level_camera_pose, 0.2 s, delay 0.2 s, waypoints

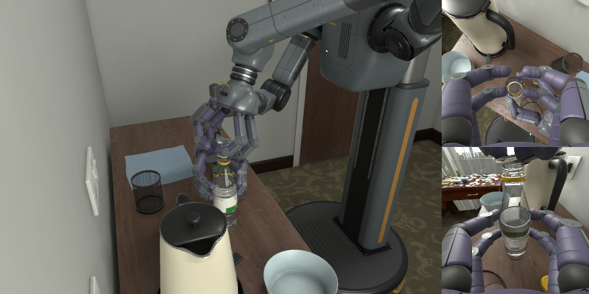R -8 524 723, 19 30 -94, -98 0 -20, 51, tips 22 -35 175, 22 35 176, -22 36 176, -22 -37 176. L -22 416 703, -34 87 -37, -73 0 68, 17, tips 22 20 154, 22 -17 153, -22 -23 155, -22 24 155. Camera 640, -2 49 87, 100 3 0
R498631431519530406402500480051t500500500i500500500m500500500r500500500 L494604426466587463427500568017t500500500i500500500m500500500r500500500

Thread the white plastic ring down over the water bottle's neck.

R498631431520529406402500480037t500507498i500489497m500488497r500511498 L494605426466587464427500568018m500507497r500493497
